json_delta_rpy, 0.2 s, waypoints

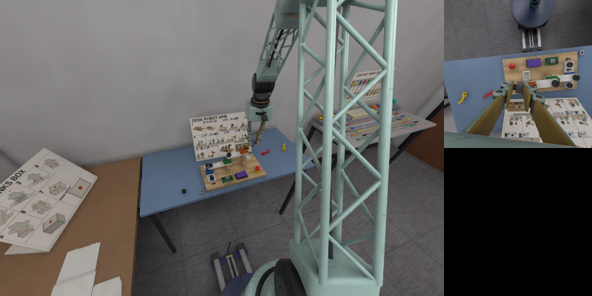R 692 -219 238, 2 -2 -100, 24 97 -1, 27. Base. Camera 59 185 826, 71 -23 -66, -31 -95 0

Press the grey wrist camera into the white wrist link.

{"arm": {"position": {"x": -14.7, "y": 25.9, "z": -25.0}, "rotation": {"roll": 0.9, "pitch": 0.7, "yaw": 11.5}, "grip": 0.00}}
